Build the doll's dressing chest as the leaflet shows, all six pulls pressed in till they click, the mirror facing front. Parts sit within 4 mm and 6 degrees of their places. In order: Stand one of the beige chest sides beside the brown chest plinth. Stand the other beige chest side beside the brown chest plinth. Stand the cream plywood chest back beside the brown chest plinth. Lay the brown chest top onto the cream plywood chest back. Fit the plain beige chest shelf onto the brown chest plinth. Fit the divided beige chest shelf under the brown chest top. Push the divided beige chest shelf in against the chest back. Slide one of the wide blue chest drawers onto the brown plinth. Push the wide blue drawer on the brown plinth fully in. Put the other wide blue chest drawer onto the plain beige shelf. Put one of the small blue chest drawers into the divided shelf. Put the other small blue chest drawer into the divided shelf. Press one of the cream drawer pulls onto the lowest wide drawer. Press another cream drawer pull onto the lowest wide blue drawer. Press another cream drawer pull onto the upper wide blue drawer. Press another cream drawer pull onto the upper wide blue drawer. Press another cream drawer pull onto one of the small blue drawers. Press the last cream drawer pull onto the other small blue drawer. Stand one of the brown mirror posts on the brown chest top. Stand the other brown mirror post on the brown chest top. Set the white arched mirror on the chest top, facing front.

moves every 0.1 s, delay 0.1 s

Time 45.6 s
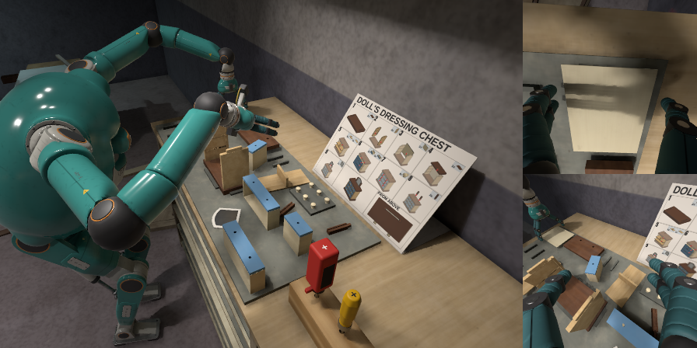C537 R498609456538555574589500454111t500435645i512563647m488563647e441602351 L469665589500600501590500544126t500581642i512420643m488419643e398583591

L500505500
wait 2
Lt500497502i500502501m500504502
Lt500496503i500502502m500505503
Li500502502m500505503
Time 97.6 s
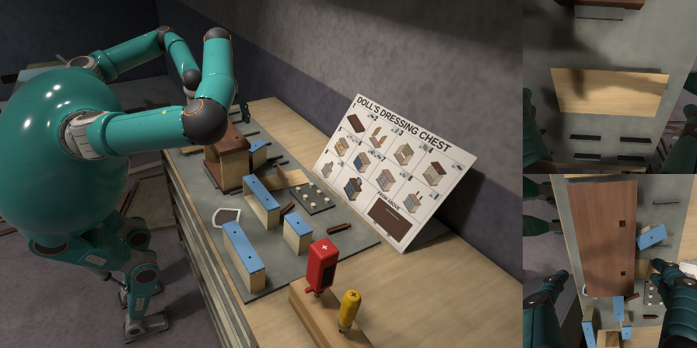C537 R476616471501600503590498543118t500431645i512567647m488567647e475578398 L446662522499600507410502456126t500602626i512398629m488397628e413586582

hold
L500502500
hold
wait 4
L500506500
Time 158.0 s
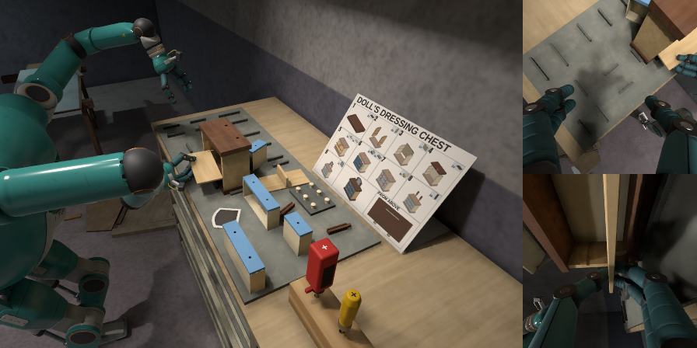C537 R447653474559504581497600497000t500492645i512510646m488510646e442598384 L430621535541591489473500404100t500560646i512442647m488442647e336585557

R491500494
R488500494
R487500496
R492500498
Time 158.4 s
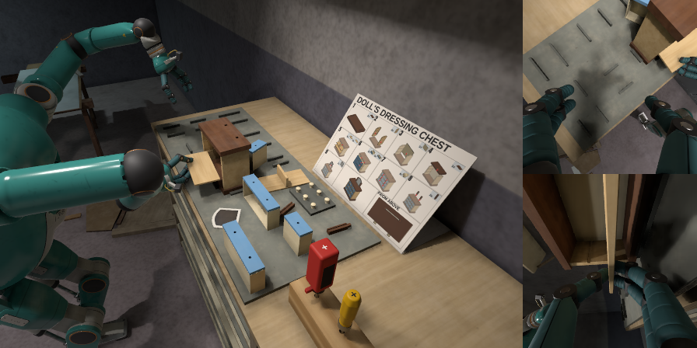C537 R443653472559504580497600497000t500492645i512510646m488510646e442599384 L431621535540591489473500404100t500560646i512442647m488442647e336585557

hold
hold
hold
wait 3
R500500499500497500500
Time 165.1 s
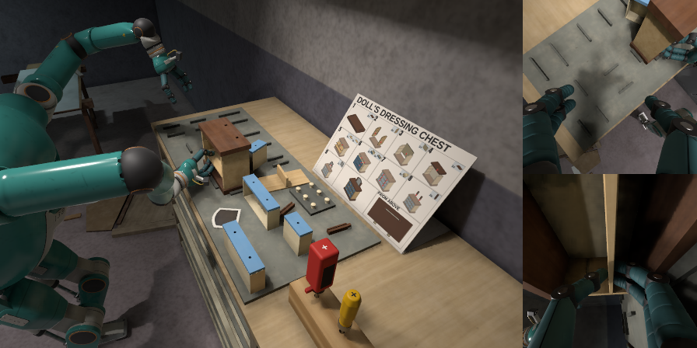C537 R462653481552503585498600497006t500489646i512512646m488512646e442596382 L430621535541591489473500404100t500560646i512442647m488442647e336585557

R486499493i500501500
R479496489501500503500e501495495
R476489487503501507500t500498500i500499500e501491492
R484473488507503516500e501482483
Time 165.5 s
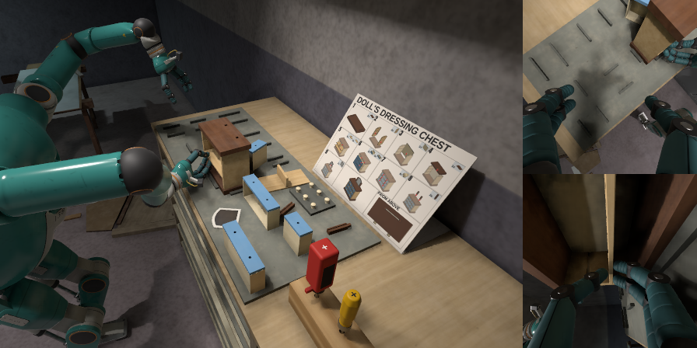C537 R455652477552504585495600498006t500489646i512513646m488511646e443594380 L430621535540591489473500404100t500560646i512442647m488442647e336585557

R495457490511505525500e500472474
R501448491514506532500m500501500e498468467
R502443492515506535500e495466463 Le500500500
R503439492516507535500i500501501m500501501e491465465
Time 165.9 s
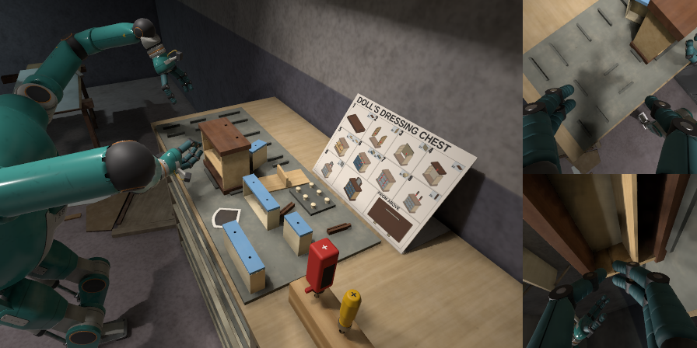C537 R452633472556511582458589517008t500487646i512512646m488511646e441581366 L430620535541591489473500404100t500560646i512442647m488442647e336585557

R503442491515508535500
R504442490516510534500i500501500
R504446488516511534500
R506455480516512534500e485478468
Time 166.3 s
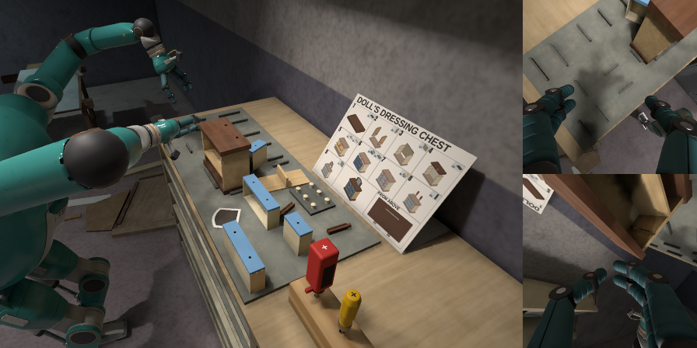C537 R453609468558521579425551542009t500487646i512513647m488512647e436568353 L430621535541591489473500404100t500560646i512442647m488442647e336585557

R509465471516512533500e484484463
R512479461516513533500e484494456
R515489453517514532500e483504451
R517495447517516532500e479507448
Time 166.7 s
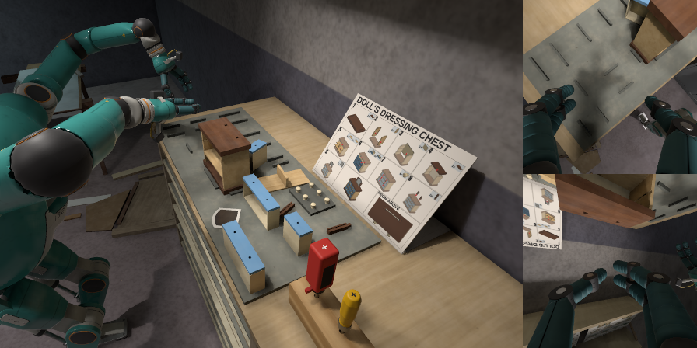C537 R457596454559531574422499562009t500487646i512513647m488512647e429565335 L430621535540591489473500404100t500560646i512442647m488442647e336585557

R517497444517516532500
R517497444517517531500
R517499444516518530500
R517498444516519530500
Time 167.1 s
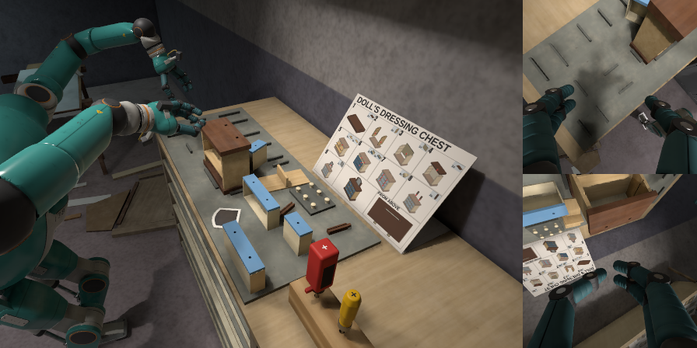C537 R464595430560541569451450572009t500487646i512513647m488512647e417570314 L430620535541591489473500404100t500560646i512442647m488442647e336585557

R517498444517520529500
R518498444517521529500
R517498445517522528500
R516498448516521526500
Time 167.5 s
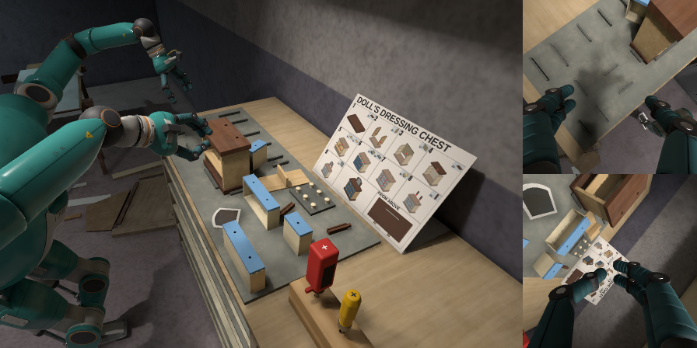C537 R472594406560550563500422562009t500487646i512513647m488512647e404575301 L430621535541591489473500404100t500560646i512442647m488442647e336585557

R514499453514519523500
R511499465510514517500
R507499477506510511500
R504500489503505506500
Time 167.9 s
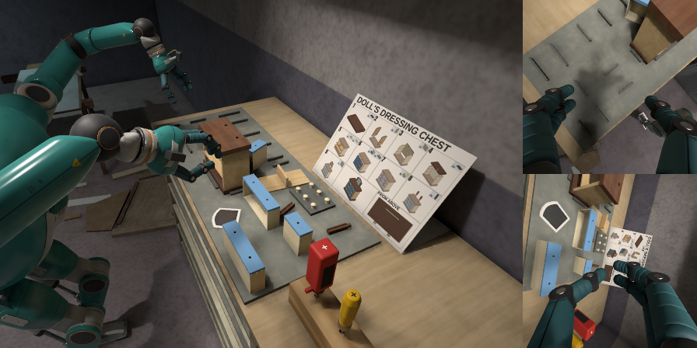C537 R477594388559556558538417542009t500487646i512513647m488512647e398577296 L430621535541591489473500404100t500560646i512442647m488442647e336585557

R501500497
hold
hold
hold
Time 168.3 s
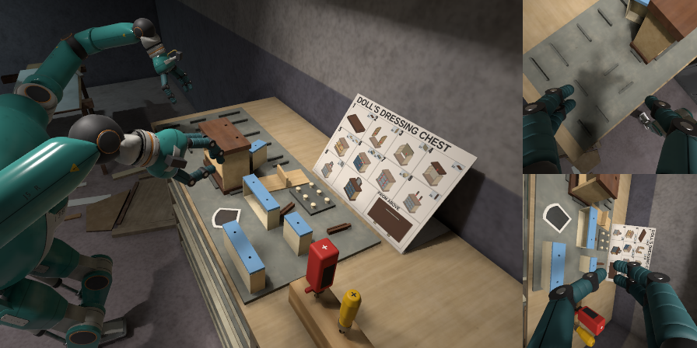C537 R477594386558558557542418540009t500487646i512513647m488512647e398577296 L430621535541591489473500404100t500560646i512442647m488442647e336585557

B500500501
B502497506
B505491517
B509484530
B512477541
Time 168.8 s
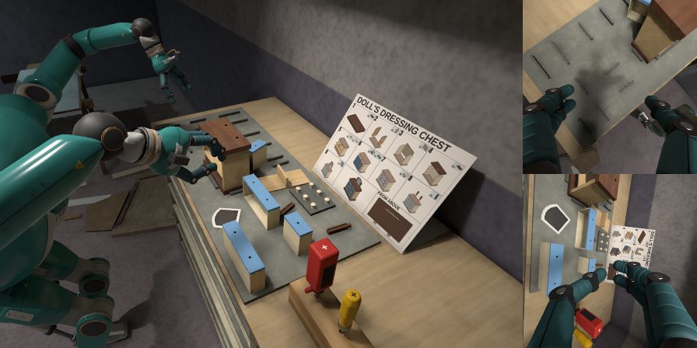C537 R479593390556558559540418541009t500487646i512513647m488512647e406577297 L428621537541591490477500403100t500560646i512442647m488442647e332585554

B515473550
B518469557
B519467561
B520467563
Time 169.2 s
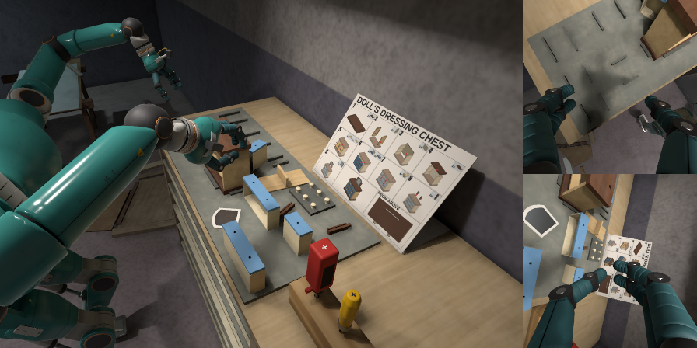C537 R492594404547558567533418547009t500487646i512513647m488512647e435577301 L418620541542591497492500400100t500560646i512442647m488442647e320585543

B520467563
B518469559
B516472553
B513476544
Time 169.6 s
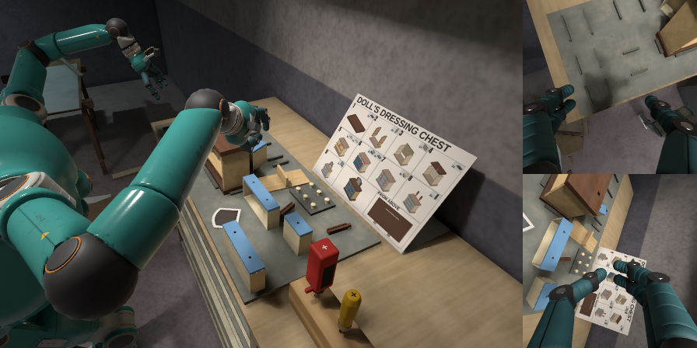C537 R503594423533558575525418552009t500487646i512513647m488512647e465577311 L406621544542591504510500401100t500560646i512442647m488442647e309585529

B510482535
B507488523
B503494511
hold
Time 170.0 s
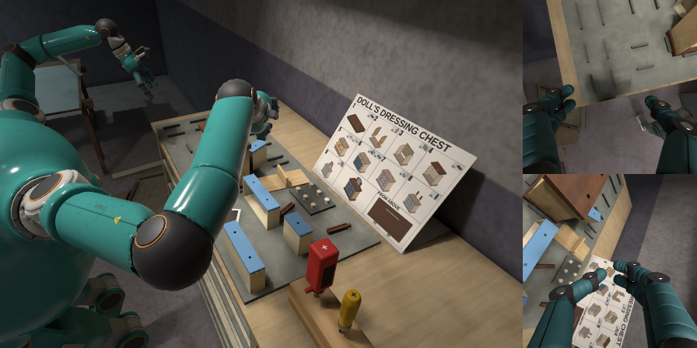C537 R508594433526558577520418554009t500487646i512513647m488512647e477577317 L400621545541591508519500402100t500560646i512442647m488442647e305585522

hold
hold
hold
hold
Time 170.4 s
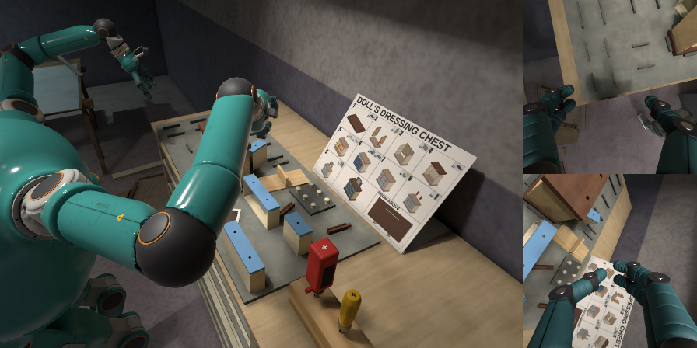C537 R507594433526558577519418554009t500487646i512513647m488512647e477577317 L399621545541591508519500402100t500560646i512442647m488442647e305585522

hold
hold
R502507503499502504500t500493500i500506500m500506500
R504516508497504509500t500489500i500510500m500511500
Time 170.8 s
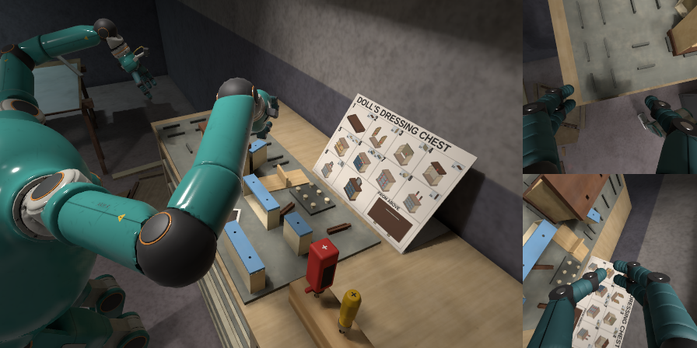C537 R508595433526558577522419554011t500486646i512514646m488513647e478577317 L399621545541591508519500402100t500560646i512442647m488442647e305585522

R508528515494507515500
R511539520492511522500
R514550525490515527500
R516557528488517530500
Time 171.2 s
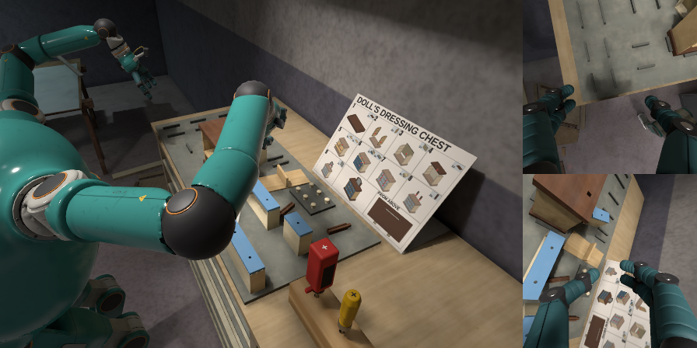C537 R512611441517573566553437557030t500476646i512522647m488523647e485576330 L399621545541591508519500402100t500560646i512442647m488442647e305585522

R517559530486519530500e521503560
R517559530485520528500e517506563
R516556529485520525500e513512565
R514552525485518522500
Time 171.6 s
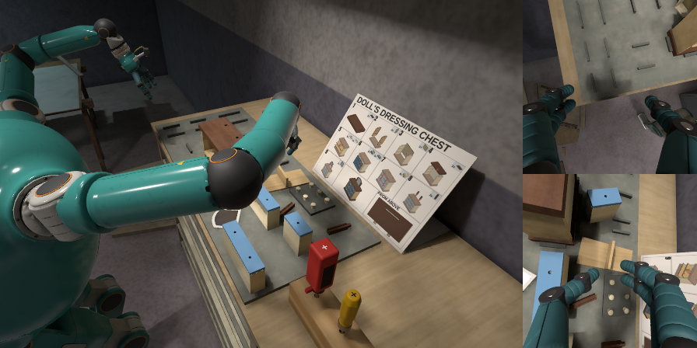C537 R519636454497589546586479546030t500476646i512523647m488523647e493579357 L399620545541591508519500402100t500560646i512442647m488442647e305585522

R511544519488514516500
R508535514492510511500
R505526507496506505500
R502520502
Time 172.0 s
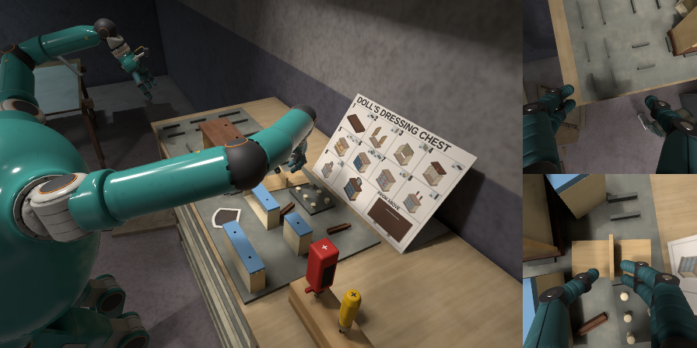C537 R522652460486593535594502533030t500476646i512523647m488523647e494588375 L399621545541591508519500402100t500560646i512442647m488442647e305585522

R501510499
R500503499
hold
hold
R500500500
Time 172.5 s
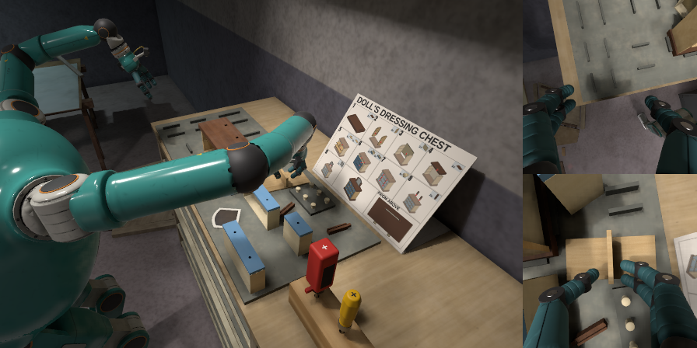C537 R522655460487593535594501533030t500476646i512523647m488523647e495589374 L399621545541591508519500402100t500560646i512442647m488442647e305585522

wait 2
R500507500
R501513500
R501516500
R500514500
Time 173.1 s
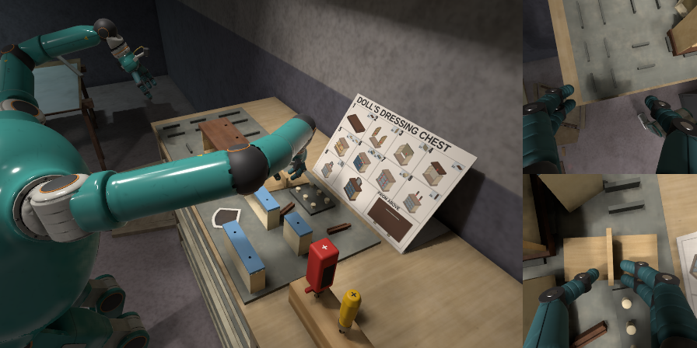C537 R522658460487593535594501533030t500476646i512523647m488523647e495592375 L399621545541591508519500402100t500560646i512442647m488442647e305585522

R499508500
hold
R500501500
Rt500505500i500496500m500495500
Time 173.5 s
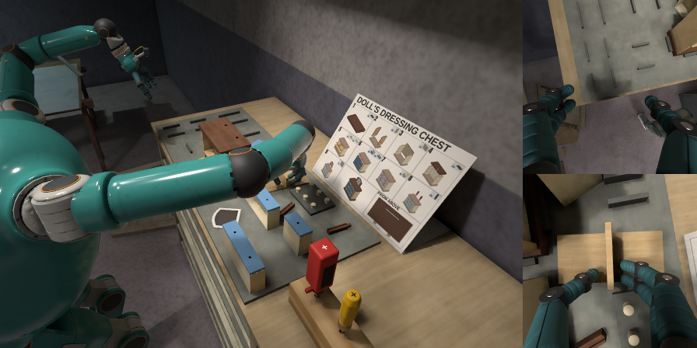C537 R522661460487593536594501533030t500476646i512523647m488523647e495593375 L399621545541591508519500402100t500560646i512442647m488442647e305585522

Ri500495500m500494500
Rt500505500i500495500
Rt500505500i500495500m500494500
Rt500505500i500495500m500494500
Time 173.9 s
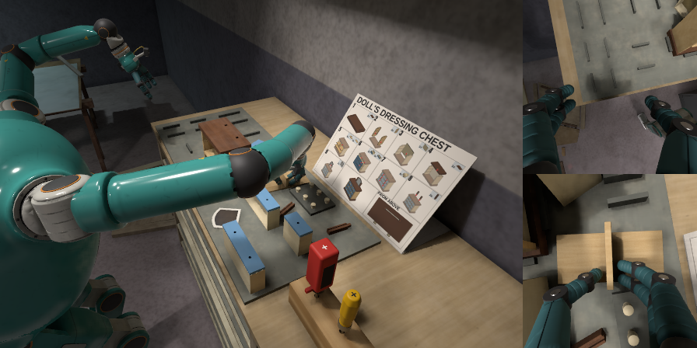C537 R522661460487593536594501533019t500482646i512518647m488518647e495593375 L399621545541591508519500402100t500560646i512442647m488442647e305585522

Rt500505500i500495500m500494500
Rt500505500i500495500m500494500
Rt500505500i500495500m500494500
Rt500505500i500495500m500494500
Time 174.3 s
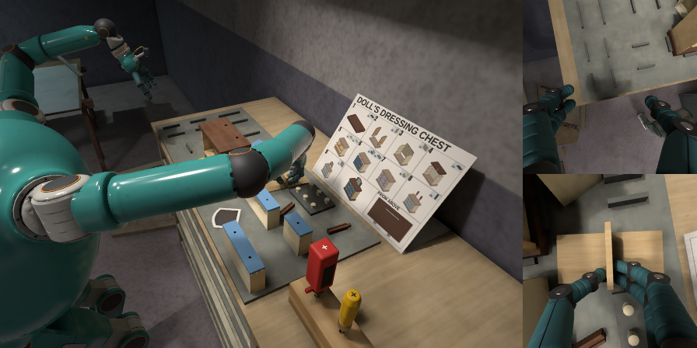C537 R522661460487593536594501533007t500488646i512512647m488512647e495593375 L399621545541591508519500402100t500560646i512442647m488442647e305585522

Rt500505500i500495500m500496500
Rt500505498i500497499m500495498
Rt500511494i500492496m500490495
Rt500518490i500486493m500485492
Rt500513493i500490495m500489495
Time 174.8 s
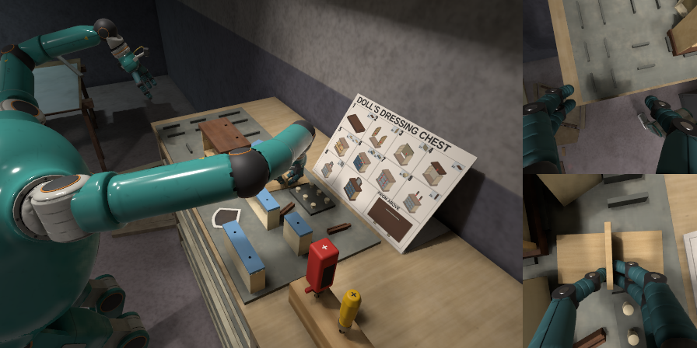C537 R522661460487593536594501533003t500490646i512510647m488510647e495593375 L399621545541591508519500402100t500560646i512442647m488442647e305585522

R500499500
R500497500e499495501
R500493500
R500486500
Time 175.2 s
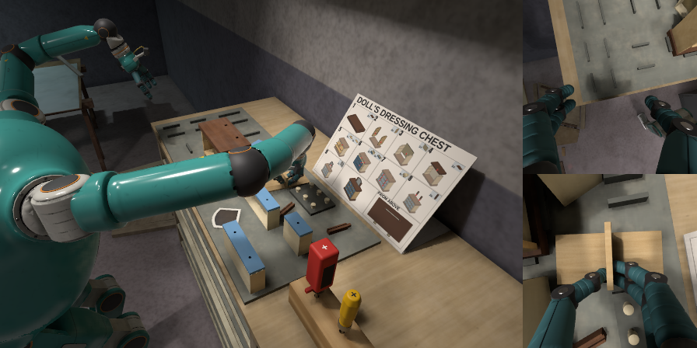C537 R522660460487593535594501533003t500490645i512510646m488510647e495591375 L399620545541591508519500402100t500560646i512442647m488442647e305585522

R500480500
R500478501
R500483500
R501490500
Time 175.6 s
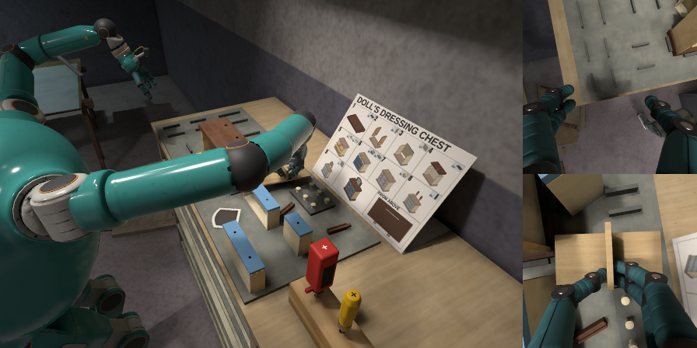C537 R522652460487593536594501533003t500490645i512510646m488510647e494588374 L399621545541591508519500402100t500560646i512442647m488442647e305585522

hold
hold
hold
R500492500 L501500499499500499500t500504500i500495500m500495500
R500482500 L502500498
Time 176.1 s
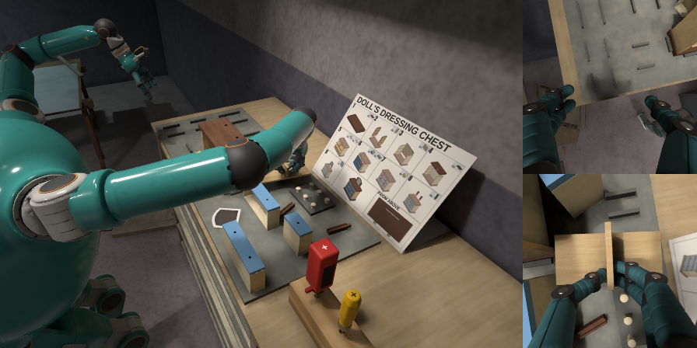C537 R522651460487593535594501533003t500490645i512510646m488510647e494587374 L399621545541591508519500402101t500560646i512442647m488442647e305585522

R500466500 L502500497498499499500t500504500
R500453500e495480501 L502500496498499499500
R501441500e493475505 L502500496497499498500
R500435500e491474507 L503500495496499497500
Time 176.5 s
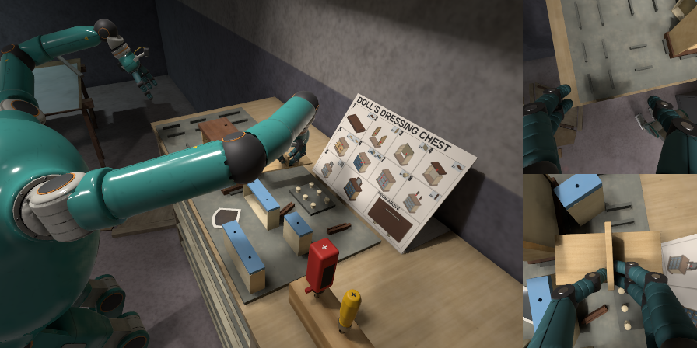C537 R522635460487593536594501533003t500490645i512510646m488510647e492580375 L400621544543590506520497402110t500564646i512437647m488438647e305585522

R498437501500498499500e490475509 L505500494495498497500
R496448500500494498500e491480511 L506501492494498497500
R489465500501483492500e494484503 L506501491494498497500
R482483500501471486500e497490493 L506501490493498496500
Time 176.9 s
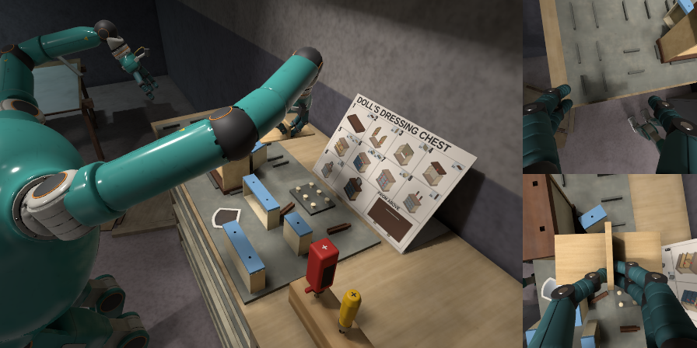C537 R521610460487593535592498540003t500490645i512510646m488510647e489571377 L403621541547588500523488403110t500564646i512437647m488438647e305585522

R478494500501465484500e499494489 L508501489492497495500
R477498501502464484500e500495489 L508501488491497495500
R478501500501464484500t500514493i500489495m500488495 L509501487491497495500
R477500500501463484500t500512494m500489495 L509501487491497494500
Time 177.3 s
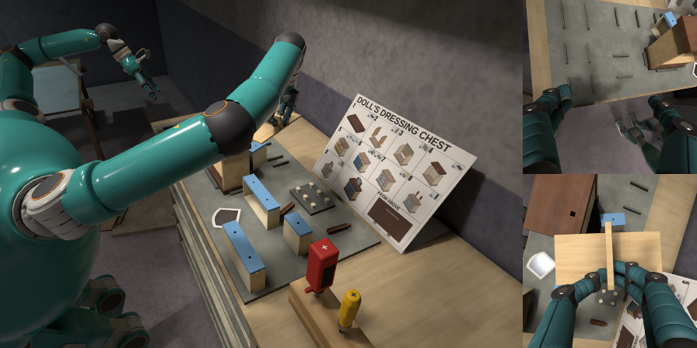C537 R512608460493594532558478578003t500490645i512510646m488510647e488568372 L406621536553585492525475406110t500564646i512437647m488438647e304585522

R477499500500463485500t500514493m500488495 L509501487491497494500
R477500501499464485500t500516492i500487494m500487494 L510501487490497494500
R478500501498464485500t500514493i500489495m500488495e498495497 L510501486490498495500
R478500500498464485500t500512495i500490496m500489496e498495497 L509501486490498495500
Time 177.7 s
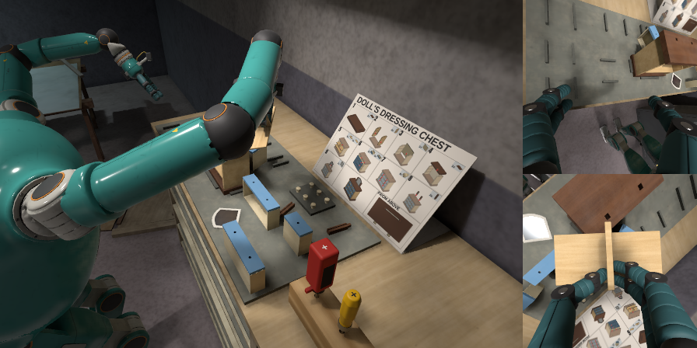C537 R502608460499595530503470595003t500490645i512510646m488510647e488568370 L410622530560578483527460412110t500564646i512437647m488438647e303585522

R477499500498463485500t500513494m500489495e498496498 L509501487490497495500
R477500500497463486500t500512495m500490496e499498500 L510502487490497495500
R477499501496463486500t500513493m500489495e498497502 L510501486490498495500
R477500501496463486500t500512495m500490496e498497504 L510501486490498495500
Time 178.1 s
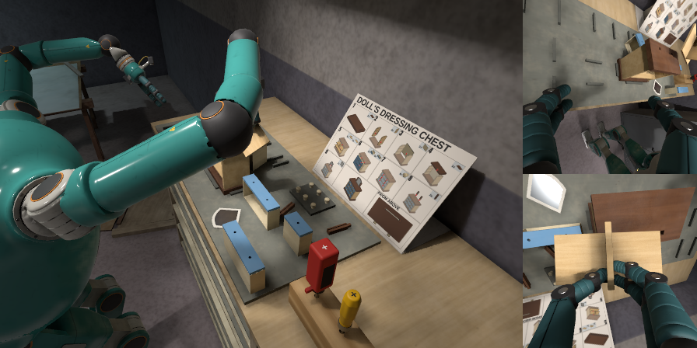C537 R492608459505596528447479582003t500490645i512510646m488510647e488566370 L415622523566570475527446420110t500564646i512437647m488438647e303586522

R477500501495463486500e498497504 L510502487489498496500
R477499501495464487500e498496505 L510500487489499496500
R477500501494463487500e498498508 L509501486489499496500
R477501501493463487500t500512494e497497508 L509502486489499496500
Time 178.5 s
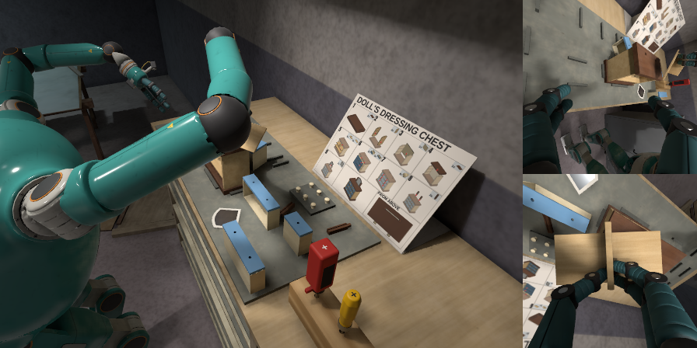C537 R483608460511596525409499542003t500490645i512510646m488510647e487565373 L419622517571561466525433430110t500564646i512437647m488438647e304589523

R477500501493463487500e496496509 L510501487489499496500
R477499501493464488500e496495510 L510500487490499496500
R477499500492464488500e496496511 L509501487489499497500
R477499500491463488500e495496513 L509501487489499497500
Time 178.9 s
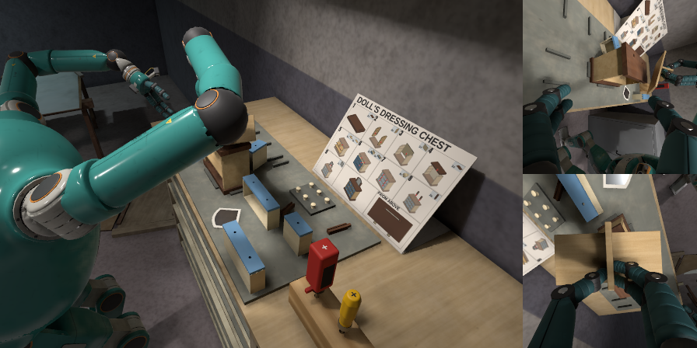C537 R473608460516596522403519488003t500490645i512510646m488510647e485563377 L423622511575551458522421442110t500564646i512437647m488438647e306592524

R476501501491463488500e495497513 L509502487490499496500
R476500501490463489500e494495514 L509501487490499496500
R477500500489463489500e493495515 L508502488490499497500
R477499500489463489500e492495515 L508502490491499498500
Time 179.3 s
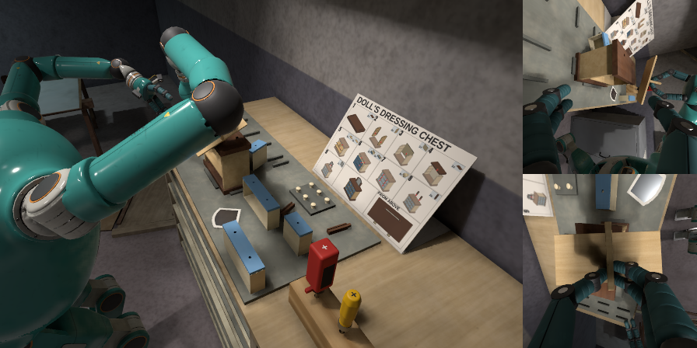C537 R463608460522596519429529436003t500490645i512510646m488510647e483561383 L427623505578540452518412456110t500564646i512437647m488438647e308597526

R477500501489464489500e492496516 L508504490491500498500
R476499501489464489500e491496518 L507504490491500497500
R476500501488464490500e491496517 L506507491491500497500
R476501500486464491500e490496518 L506509492490500498500
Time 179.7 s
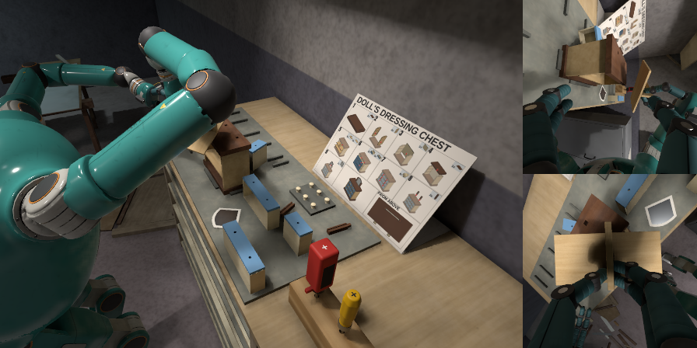C537 R453608460528595517477523405003t500490645i512510646m488510647e479559390 L430624501579531448515406468110t500564646i512437647m488438647e310604527

R477500500486464491500e488496519 L505510493491501498500
R478503500487465491500e489498518 L504510494492501498500
R481516500489471492500e493504517 L504510495492501498500
R486530500492479494500e497511517 L504509496493501498500
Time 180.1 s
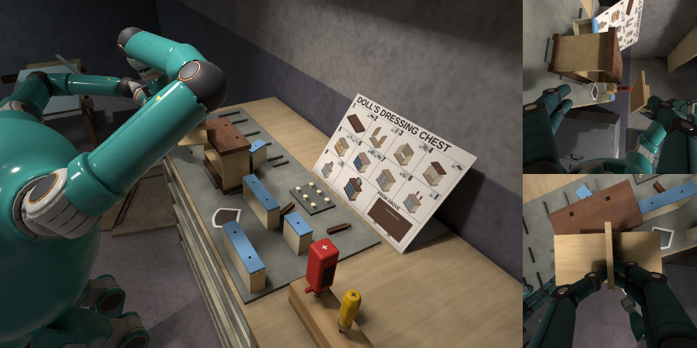C537 R444609460533593514530504405003t500490645i512510646m488510647e475559398 L432628498580521443512403481110t500564646i512437647m488438647e312612528

R493546500495488497500e503519515 L503508496494501499500
R498553500e506522512 L503507497495500500500
R503548501 L502506497496500500500
R507535503t500514494i500489495m500488495 L501505498497501499500
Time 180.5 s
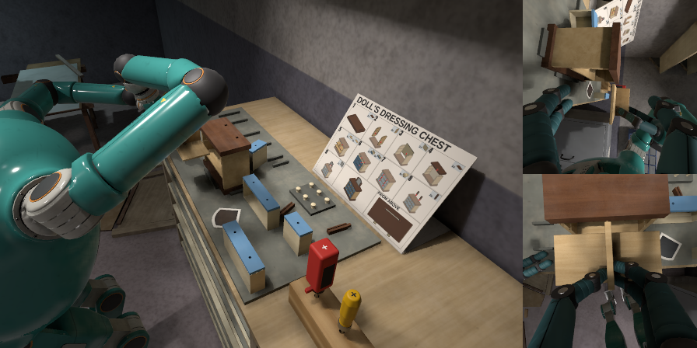C537 R442629460535593513544496410003t500490645i512510646m488510647e477568403 L434632496579515441511401489110t500564646i512437647m488438647e313618528

R512519506t500516492i500487494m500487494 L501503499498501499500
R514507507t500512495i500490496m500490496 L501503499498500500500
R510500505
hold
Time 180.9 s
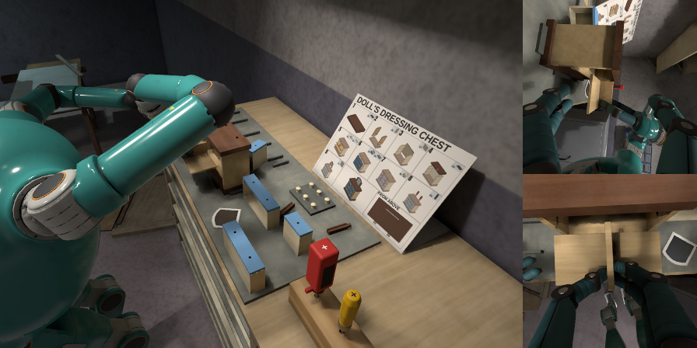C537 R446636463535593513543497410003t500490645i512510646m488510647e479572403 L434633496579512440510401493110t500564646i512437647m488438647e314620527

hold
R500500500
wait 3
R501500500500500499500
R503501500500499498500
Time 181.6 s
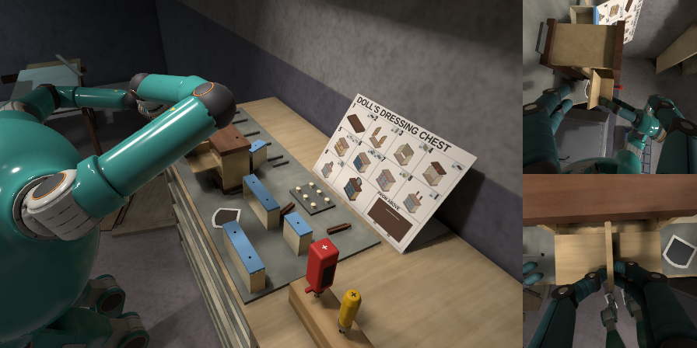C537 R447636463535593513544496410003t500490645i512510646m488510647e479572403 L434633496579513440510401493110t500564646i512437647m488438647e314620527

R503501500
R503501500
R503500501
R504500502
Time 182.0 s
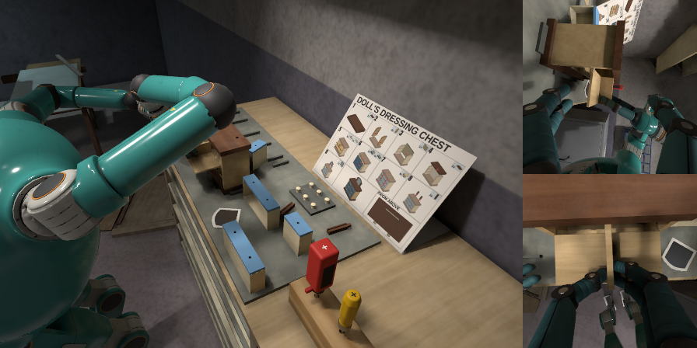C537 R448636463536592513544496410003t500490645i512510646m488510647e479572402 L434633496579513440510401493110t500564646i512437647m488438647e314620527

R504500502500499500500
R505500502
R505499503
R505500503
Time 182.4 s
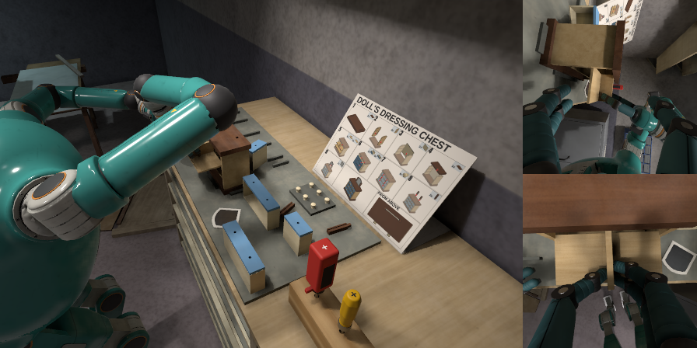C537 R450636464536592514545496411003t500490645i512510646m488510647e480572402 L434633496579513440510401493110t500564646i512437647m488438647e314620527

R505500502
R505500502
R505500502
R505500503
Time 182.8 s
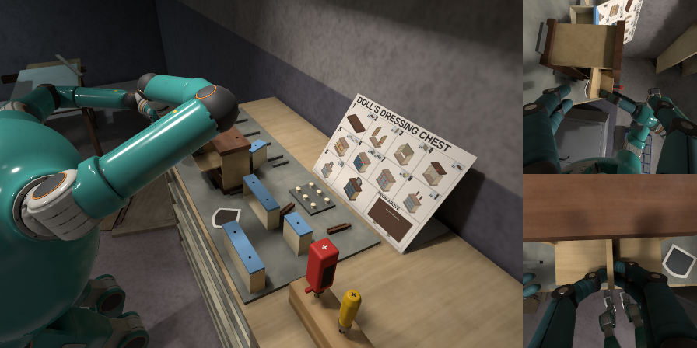C537 R452636465536592514545496411003t500490645i512510646m488510647e480573401 L434633496579513440510401493110t500564646i512437647m488438647e314620527

R505500503
R505500503
R505500502
R505500502
